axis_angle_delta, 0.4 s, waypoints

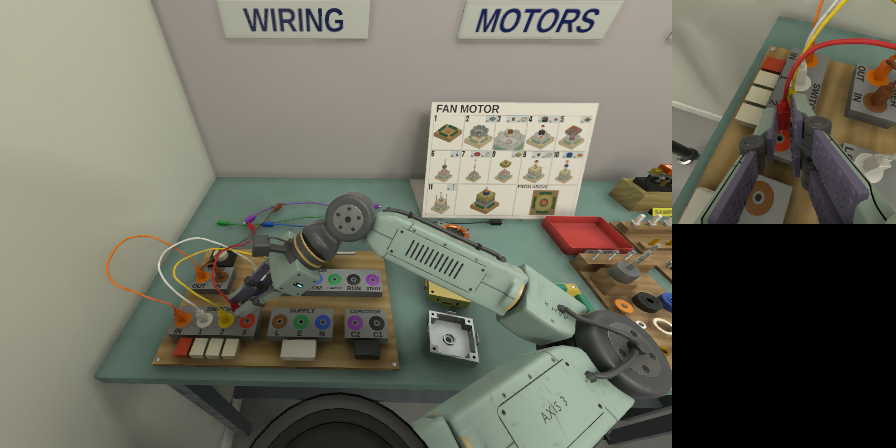R 476 166 86, -24 74 -63, 95 32 1, 10. Base. Camera 239 2 504, 73 2 -69, 2 -100 0

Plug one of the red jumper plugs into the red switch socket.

position: -0.1 -0.4 -1.4; gripper: 0.0
base: 0.0 0.0 0.0
